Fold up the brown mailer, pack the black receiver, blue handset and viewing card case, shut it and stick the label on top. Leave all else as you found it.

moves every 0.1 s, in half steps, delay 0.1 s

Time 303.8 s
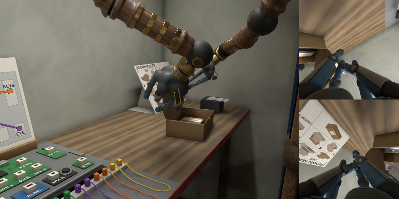C513 R549559595425566492487474404000t500527661i524505688m499535690r468504690e605484500 L501559482455565561439526426000t500473660i532495690m499464690r468496690e449455423

hold
Lt500499499
R499498494 L500500500
R491498483 L505500514
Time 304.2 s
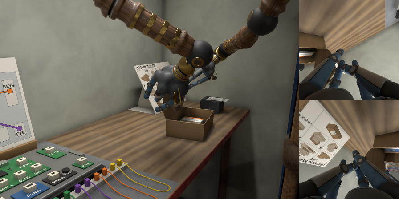C513 R549559595425566492487474404000t500527661i524505688m499535690r468504690e605484500 L501559482454565561439526426000t500472660i532495690m499464690r468496690e449455423

R485498471 L512498527
R499498469 L524498518
R519498472 L535498504
R527496472 L538498497
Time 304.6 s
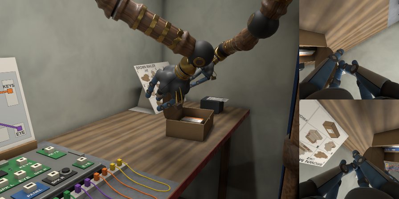C513 R548560591425566492487474404000t500527661i524505688m499535690r468504690e604487494 L504559486454565561439526426000t500472660i532495690m499464690r468496690e451457425

R526498472 L538498497m500503499
R523500467m500499500 L537500501t500499499
R518500464t500501499 L537500508t500499499m501500500
R512500459t500500499m500504501 L535498517t500500499m501496501
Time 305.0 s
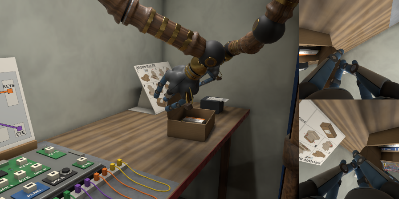C513 R554559586425566493486474404000t500525662i524505688m499529688r468504690e607492488 L512559485454565560439526425000t500474661i532495690m498471688r468496690e456461427

R506502457 L534500519m501496501
R504502460t500501498m501503500 L529502518m501497500e524510518
R503500464t500502498 L524500518t500499499m501497500e521506519
R497500465m501504501 L523498523t500500499m501496501e521506516
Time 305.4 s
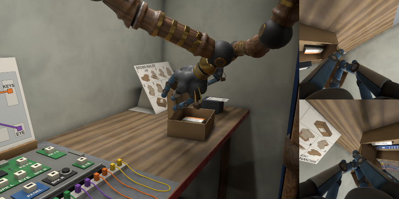C513 R557559578425566492487474404000t500524662i524505688m499531689r468504690e609497480 L519559489454565561439526426000t500474660i532495690m499468689r468496690e462464430

R492500461t500502498m501505501 L519498528t500499499m501494501e520506513
R488500460t500501499 L517500531m501494501e517502514
R484498465t500502499 L514500531e516500515
R480498467m500504501 L508498532m500495502
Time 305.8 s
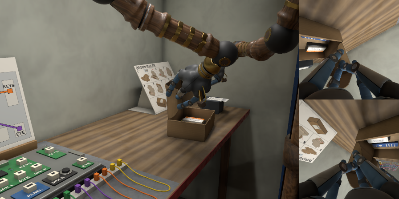C513 R555559570425566492487474404000t500526661i524505688m499534689r468504690e611500472 L524559495454565561439526425000t500473659i532495690m500466689r468496690e466466433

R479500468 L505498532t500499500
R483500479 L502498520m500498501
R495498491m499503501 L501498506m500504500
hold
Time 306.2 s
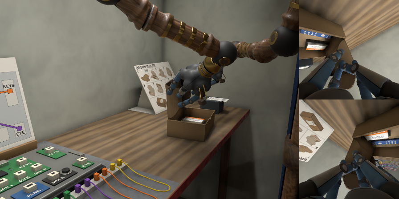C513 R552559565425566492487474404000t500526661i524505688m499534689r468504690e613502466 L525559502454565560439526425000t500473660i532495690m500465690r468496690e468466435

R500498497 Lm499505499
Rm500501501 Lt500499499
Lt500500499m499505499
Rm500497500
